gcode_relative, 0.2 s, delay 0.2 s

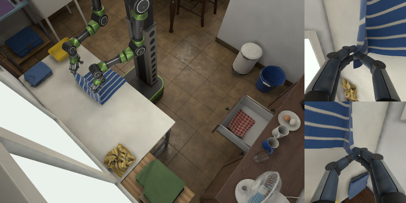R 533 -153 398, 57 19 -80, 77 25 59, 0, tips 0 -3 144, 12 3 147, -12 4 148. L 534 108 398, 58 -13 -80, -79 17 -60, 0, tips 0 5 145, 12 -4 148, -12 -2 147. Base. Camera 753 989 1827, -29 -31 -91, -68 73 -3

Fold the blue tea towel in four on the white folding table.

T1 G91 G1 X-27.7 Y-1.5 Z-2.1 A0.5 B-0.8 C-0.1 S0.5
T2 G91 G1 X-27.8 Y-0.8 Z-2.1 A-0.2 B-0.9 C0.0 S0.0
